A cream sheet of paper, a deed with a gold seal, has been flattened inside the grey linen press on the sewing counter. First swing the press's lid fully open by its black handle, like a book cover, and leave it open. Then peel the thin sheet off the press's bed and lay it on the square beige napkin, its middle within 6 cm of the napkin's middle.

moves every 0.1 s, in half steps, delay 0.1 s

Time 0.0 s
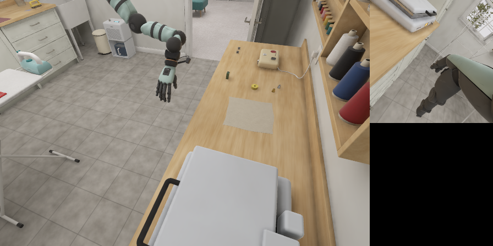C547 R478653449500600500465500406096t515488623i526605624m505606625r484606622l460602603e434590521

hold
B501502497
B502508489
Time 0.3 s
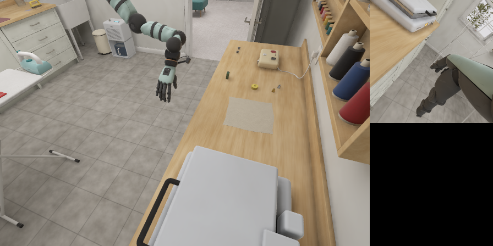C547 R478653449500600500465500406096t515488623i526605624m505606625r484606622l460602603e434590521

B504516478
B506524468
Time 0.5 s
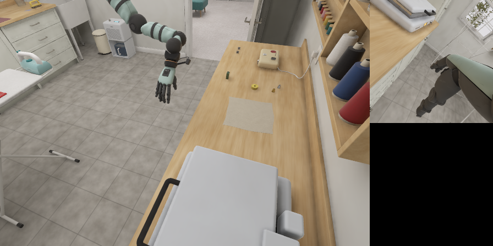C547 R477653446500600500463500407096t515488623i526605624m505606625r484606622l460602603e435590519

B509532458
B511538449
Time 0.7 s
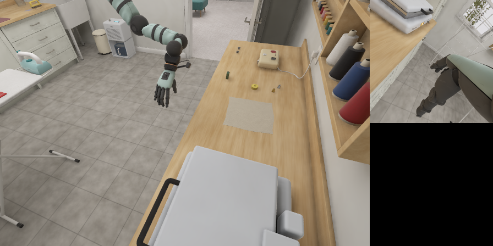C547 R477653437500600500458500409096t515488623i526605624m505606625r484606622l460602603e438590514

B513543441
B514548435
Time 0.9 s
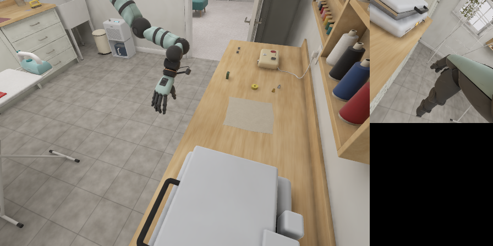C547 R475653423500600500451500413096t515488623i526605624m505606625r484606622l460602603e442590504

B516552430
B517554426
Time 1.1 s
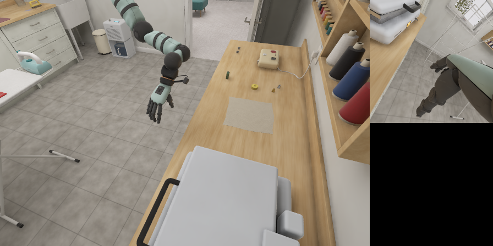C547 R472653411500600500444500417096t515488623i526605624m505606625r484606622l460602603e447590491

B518555424
B518556423
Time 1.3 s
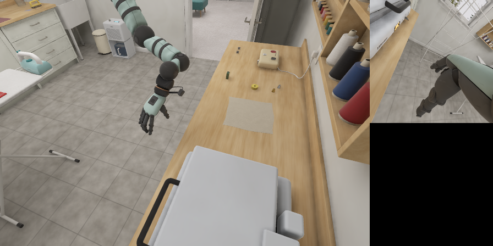C547 R464653389500600500432500426096t515488623i526605624m505606625r484606622l460602603e450590476

B517555424
B516554426
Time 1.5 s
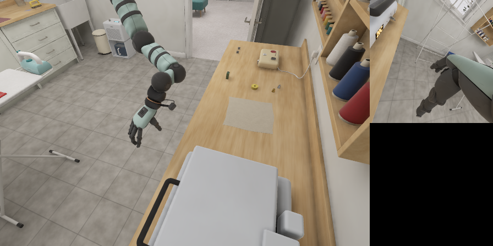C547 R455653372500600500424500435096t515488623i526605624m505606625r484606622l460602603e452590460

B516551430
B515546437
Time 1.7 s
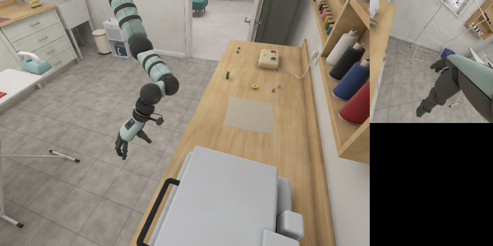C547 R445653357500600500417500444096t515488623i526605624m505606625r484606622l460602603e452590444

B513541444
B510536451
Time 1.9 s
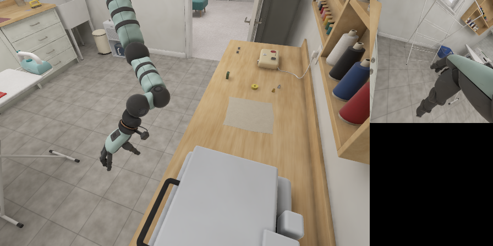C547 R435653345500600500412500452096t515488623i526605624m505606625r484606622l460602603e450590431

B508530459
B506523469
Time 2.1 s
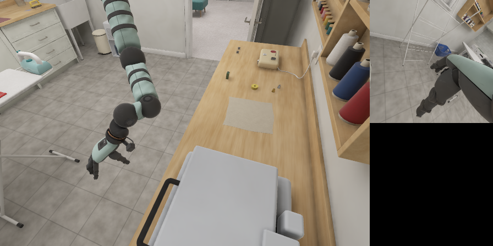C547 R426653337500600500409500459096t515488623i526605624m505606625r484606622l460602603e447590420

B504515480
B502507491
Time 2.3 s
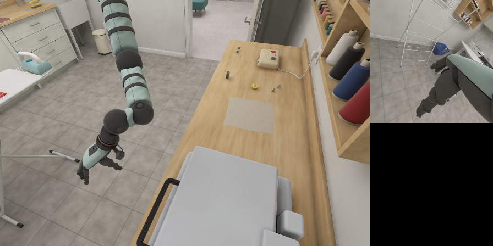C547 R421653332500600500407500463096t515488623i526605624m505606625r484606622l460602603e445590414

hold
hold
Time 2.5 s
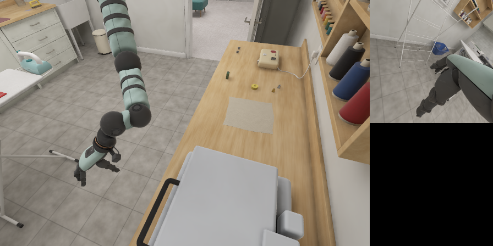C547 R420653331500600500407500464096t515488623i526605624m505606625r484606622l460602603e445590411

hold
hold
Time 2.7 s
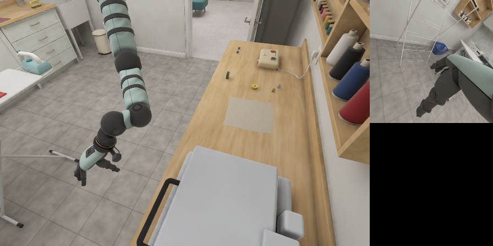C547 R420653331500600500407500464096t515488623i526605624m505606625r484606622l460602603e445590411

hold
R500504500
R500512500e500512500
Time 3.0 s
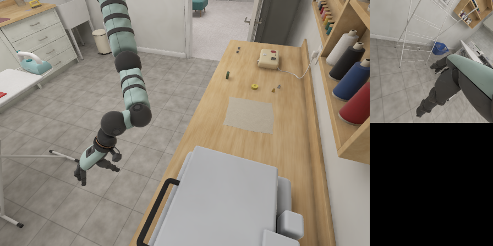C547 R420653331500600500407500464096t515488623i526605624m505606625r484606622l460602603e445590412

R500524500e500526500
R500534500e500536500
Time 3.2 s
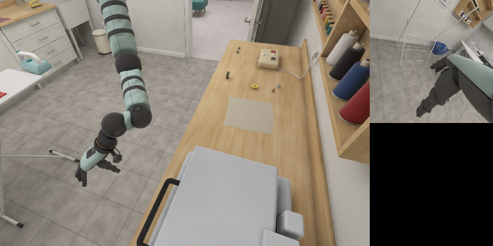C547 R420655331500600500407500464096t515488623i526605624m505606625r484606622l460602603e445591412

R500542500e500540500
R500552500e498542501
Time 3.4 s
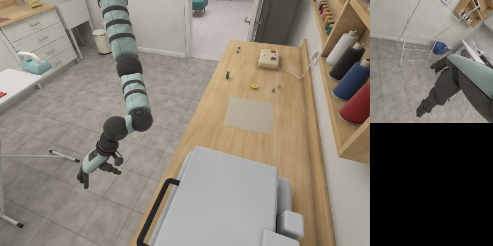C547 R420660331500600500407500464096t515488623i526605624m505606625r484606622l460602603e445595412

R500548500e498542501
R500542500e500542500
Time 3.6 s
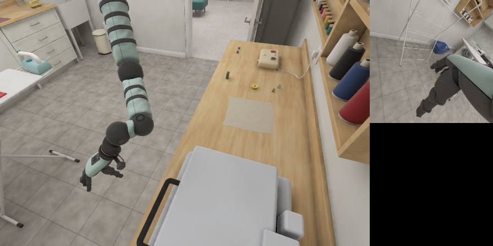C547 R420666331500600500407500464096t515488623i526605624m505606625r484606622l460602603e445599412

R500540500e500542500
R500540500e500540500
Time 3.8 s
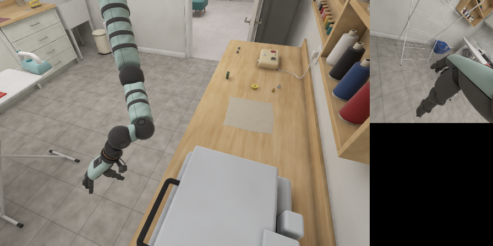C547 R420670331500600500407500464096t515488623i526605624m505606625r484606622l460602603e445604412

R500538500e500540500
R500538500e500540500
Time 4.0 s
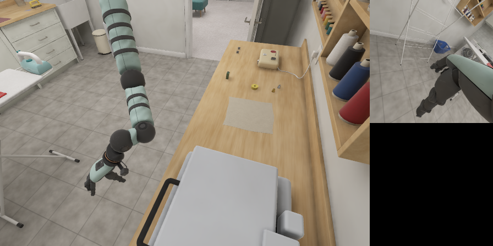C547 R420675331500600500407500464096t515488623i526605624m505606625r484606622l460602603e445609412

R500540500e500540500
R500542500e500540500
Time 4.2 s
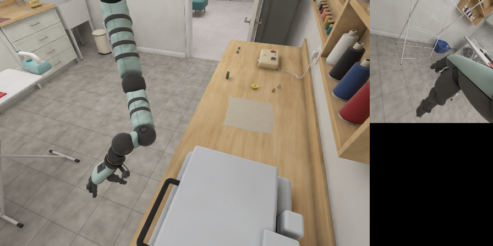C547 R420679331500600500407500464096t515488623i526605624m505606625r484606622l460602603e445613412

R500540500e500540500
R500538500e500540500
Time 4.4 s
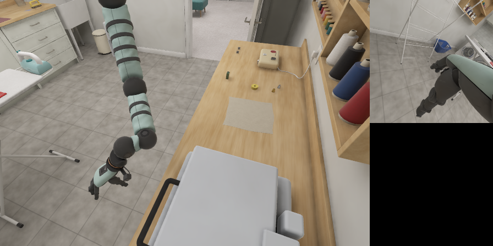C547 R420684331500600500407500464096t515488623i526605624m505606625r484606622l460602603e445618412

R500536500e500540500
R500538500e500540500
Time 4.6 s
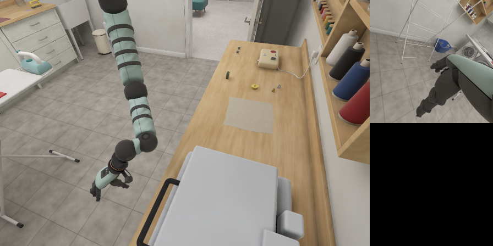C547 R420688331500600500407500464096t515488623i526605624m505606625r484606622l460602603e445622412

R500540500e500540500
R500540500e500540500
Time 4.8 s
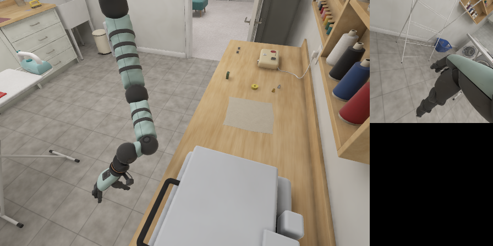C547 R420693331500600500407500464096t515488623i526605624m505606625r484606622l460602603e445627412

R500538500e500540500
R500530500e501538497
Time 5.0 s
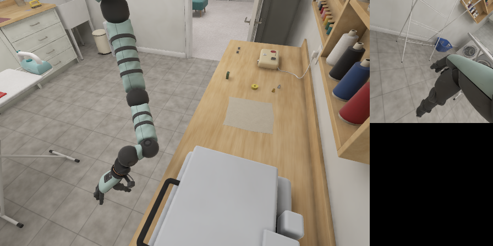C547 R420697331500600500407500464096t515488623i526605624m505606625r484606622l460602603e445631412

R500520500e501528497
Re501512497
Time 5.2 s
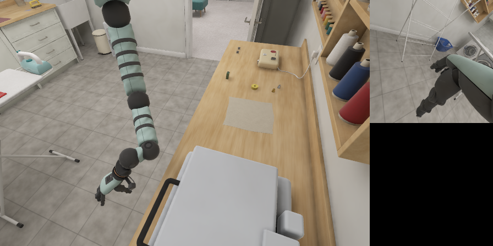C547 R420700331500600500407500464096t515488623i526605624m505606625r484606622l460602603e445636412

hold
hold
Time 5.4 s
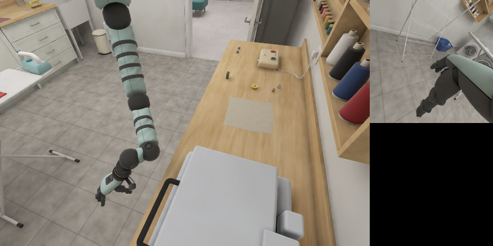C547 R420700331500600500407500464096t515488623i526605624m505606625r484606622l460602603e445637411

R500502500
hold
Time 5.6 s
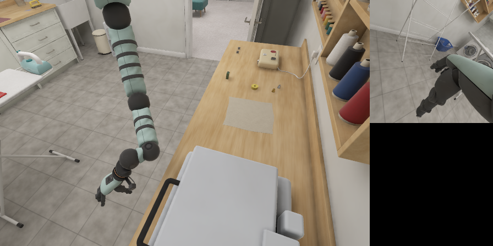C547 R420700331500600500407500464096t515488623i526605624m505606625r484606622l460602603e445637411

Rt500501500i500499500m500499500r500499500l500499501
R502496499498496501500t500504501i500496501m500495500r500495500l501497502
R508492498495492503500t500508501i499493501m500492500r501492500l501494503
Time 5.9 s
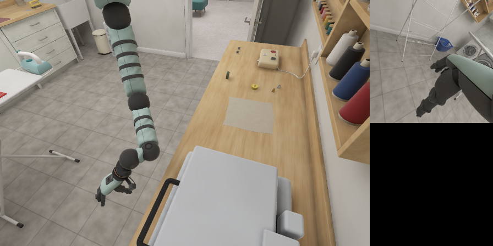C547 R420700331500600500407500464096t515488623i526605625m505606625r484606622l460602603e445637411

R514486496489486505500t500510501i499491501m500490500r501490500l502493504
R519478493484478505500t500511500i499490500m500489500r501490500l502492503
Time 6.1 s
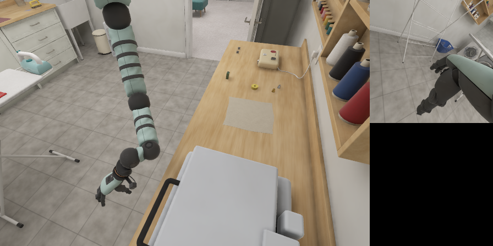C547 R420700331499600499408499462096t515491624i526603625m505603625r484603622l461600604e445638413

R521474492482474509500t500510500i499490500m500489500r501490500l502492503
R523470488480472510500t500510500i499490500m500489500r501490500l502492502
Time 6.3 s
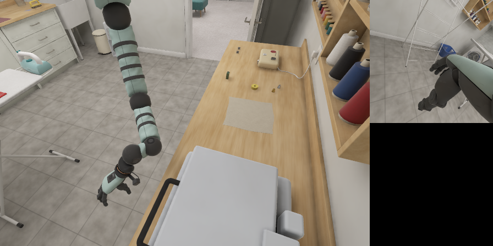C547 R423697330498600492412494454080t515499624i525594626m505595625r485595622l462593608e444642418

R524470490479472508500t500511500i499490500m500489500r501489500l502491501
R523470491479472508500t500511500i499489500m500489500r501489500l502490500
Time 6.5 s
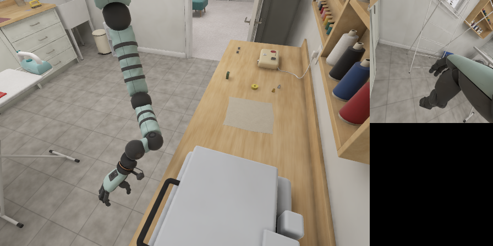C547 R425694328495599484418487445067t515505624i524588626m505588625r486588622l463588609e444646424

R523472491479472508500t500504500i500496500m500495500r500495500l501496500
R523470488479472508500t500503500i500496500m500496500r500496500l501496500
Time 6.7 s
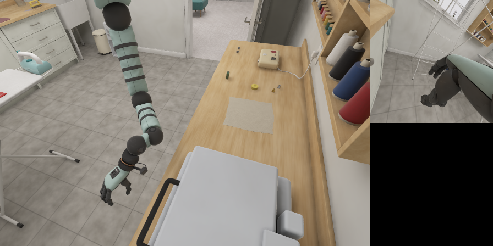C547 R428690327494597476424480438053t515512624i524581626m505581625r486581622l465581609e442649430

R522470489479472508500t500503500i500497500
R523472491479472508500t500505499i500496499r500498500
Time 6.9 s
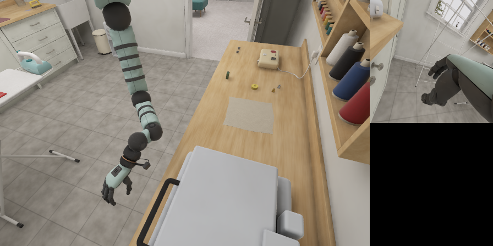C547 R430687326494595468432473432050t515514624i523579626m505578625r486579622l465579610e440652436

R521472492479472508500t499500500i500499500m500499500
R522472489479472508500t500501500i500499500
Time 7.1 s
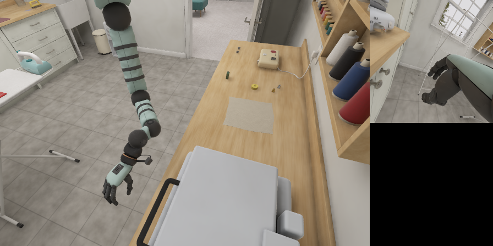C547 R433683324495592460441465427045t515517624i523576626m505577625r487577622l466577609e438654441

R522472489479472508500i500501500
R522472489479472508500
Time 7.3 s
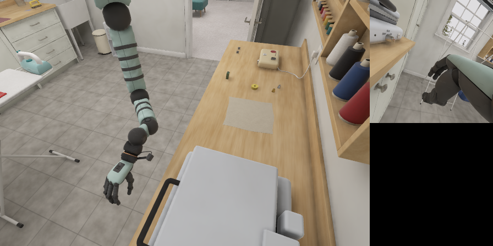C547 R436680323497588453451457424045t515517624i523576626m505577625r487577622l466577609e436656446

R522472489479472508500
R522470489479472508500
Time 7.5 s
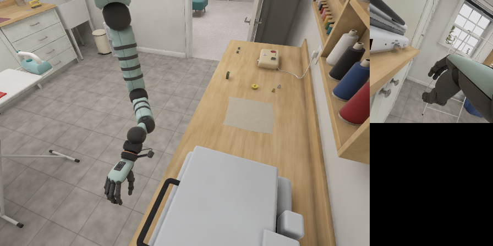C547 R438676321500584446460450423044t515517624i523576625m505576625r487577622l466577609e433657449

R522472489479472508500
R522472489479470508500
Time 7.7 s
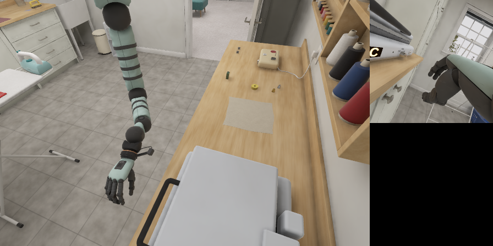C547 R441673320503579439471443423044t515518624i523577625m505576625r487577622l466577609e431658452

R521472488479470508500
R519470489479472508500
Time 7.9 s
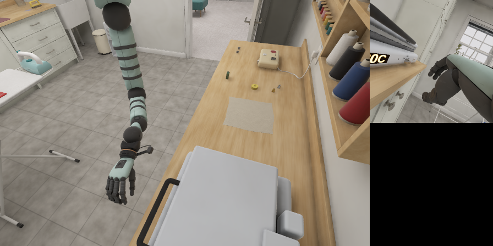C547 R444669318508575434481436426044t515518624i523577625m505576625r487577622l466577609e430658454

R521472488479472508500
R522472489481472507500
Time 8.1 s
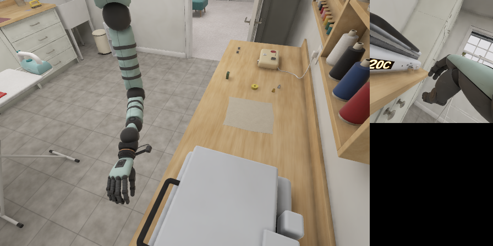C547 R446666317513569429491430429044t515518624i523577625m505576625r487577622l466577609e429658454

R521472488481470507500
R519472486479470508500
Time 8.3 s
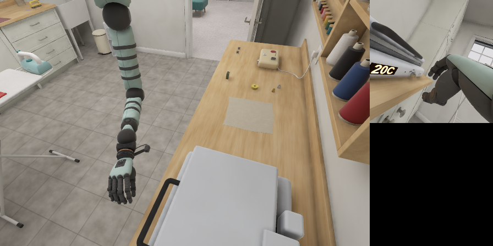C547 R449662316519564426501424435044t515518624i523577625m505576625r487577622l466577609e428658453

R519472486479472508500
R521470488481472507500
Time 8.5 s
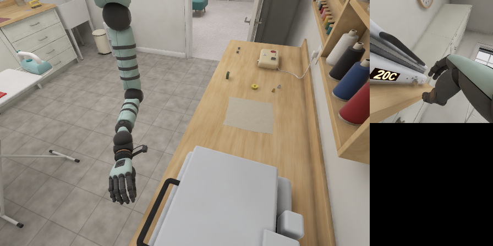C547 R451659314525559423511420442044t515518624i523577625m505576625r487577622l466577609e427657450

R521470488481470507500
R519470486479470508500
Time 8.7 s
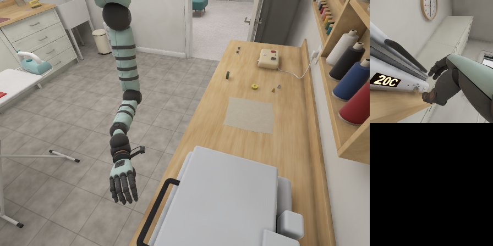C547 R454655313532554422519416449044t515518624i523577625m505576625r487577622l466577609e425656446

R519472486479472508500
R519472486482472509500
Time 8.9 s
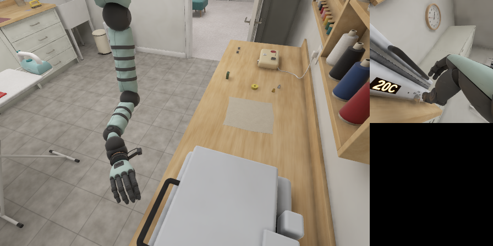C547 R456653312537550422525413456044t515518624i523577625m505576625r487577622l466577609e423655440

R519472486482472509500
R517474485483474506500
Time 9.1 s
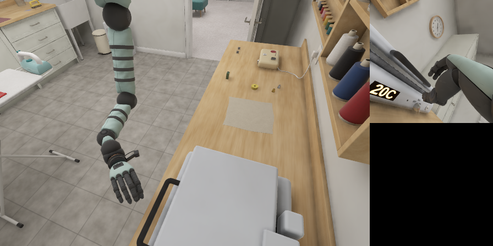C547 R459649310546544423534411469044t515518624i523577625m505576625r487577622l466577609e421652434

R513480490487482506500
R509488495493488504500
